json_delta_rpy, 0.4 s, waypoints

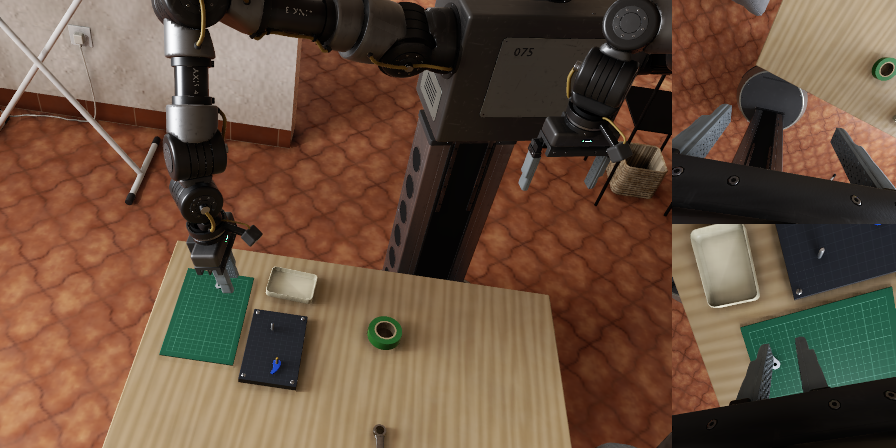R 294 -573 56, 8 25 -97, 96 -29 0, 26. L 316 -22 304, 0 0 -100, 0 -100 0, 110. Camera 1100 -600 1046, -68 18 -72, 15 98 10

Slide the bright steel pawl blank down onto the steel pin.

{"right": {"position": {"x": -26.7, "y": -13.1, "z": -12.6}, "rotation": {"roll": 0.1, "pitch": 0.4, "yaw": 14.6}}, "left": {"position": {"x": 0.1, "y": 0.2, "z": -0.1}}}
